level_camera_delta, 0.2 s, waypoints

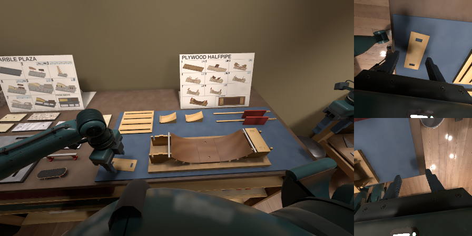R 547 366 305, 1 100 -2, 100 -1 6, 60. L -226 461 232, 1 100 -1, 8 1 100, 66. Base. Head -15 45. Camera 1379, 0 71 71, 100 0 0

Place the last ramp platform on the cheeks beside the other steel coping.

R499500500500500500500 L506502504501501500500 B500500500
